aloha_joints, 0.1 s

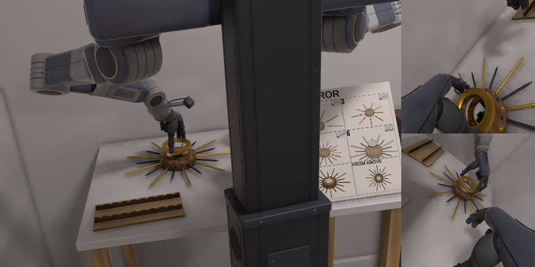R joints 49 84 -114 74 131 -47 -73, 520 -199 929, 1 1 -100, 25 97 1, 84, tips 15 -3 124, 24 95 126, 6 96 125, -10 40 66, -22 39 59. L joints 34 74 -115 84 45 -34 50, 542 81 875, 0 0 -100, -88 47 0, 88, tips 16 5 124, 23 -99 126, 6 -97 125, -10 -43 56, -22 -42 51. Torso joints 662. Base. Camera -773 248 1479, 90 -17 -40, -22 -97 -9
[0.589, 1.299, -2.008, 1.459, 0.788, -0.601, 0.864, 0.92, 0.016, 0.005, 0.124, 0.023, -0.099, 0.126, 0.006, -0.097, 0.125, -0.010, -0.043, 0.056, -0.022, -0.042, 0.051, 0.857, 1.470, -1.983, 1.283, 2.280, -0.812, -1.275, 0.87, 0.015, -0.003, 0.124, 0.024, 0.095, 0.126, 0.006, 0.096, 0.125, -0.010, 0.040, 0.066, -0.022, 0.039, 0.059, 0.662, 0.000, 0.000, 0.000]

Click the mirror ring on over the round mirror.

[0.582, 1.295, -2.012, 1.435, 0.794, -0.583, 0.846, 0.76, 0.016, -0.008, 0.126, 0.023, -0.095, 0.127, 0.006, -0.088, 0.125, -0.010, -0.043, 0.056, -0.021, -0.041, 0.051, 0.867, 1.468, -1.978, 1.275, 2.278, -0.830, -1.284, 0.87, 0.015, -0.003, 0.124, 0.024, 0.096, 0.125, 0.006, 0.097, 0.126, -0.010, 0.040, 0.065, -0.022, 0.039, 0.059, 0.662, 0.000, 0.000, 0.000]
